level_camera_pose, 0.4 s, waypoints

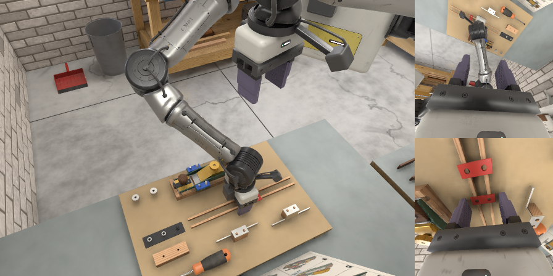R 92 767 413, 0 100 0, 41 0 -91, 56. L 90 306 375, 0 100 0, -79 0 -61, 52. Base. Camera 808, 0 76 65, 100 0 0
R523692353500600500541500409056 L522576344500600500421500439052 B500500500

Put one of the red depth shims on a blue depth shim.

R523692353500600500541500409046
